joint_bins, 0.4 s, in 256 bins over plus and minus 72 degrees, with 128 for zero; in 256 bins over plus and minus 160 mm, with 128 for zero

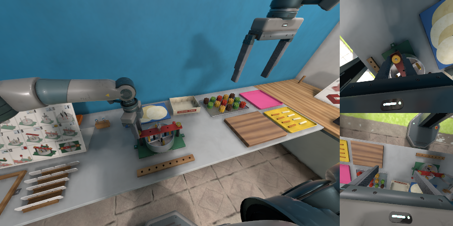R joints -6 129 23 108 -49 90 -152, 441 -428 418, 0 0 -100, 0 100 0, 128. L joints 98 21 -100 107 -85 81 155, 541 30 123, 0 0 -100, 94 -35 0, 40. Torso joints 700. Base. Camera 135 -25 596, 72 -21 -67, -28 -96 0

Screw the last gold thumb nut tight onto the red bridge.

128 128 128 128 128 128 128 255 128 128 128 128 128 128 128 0 128 128 128 128
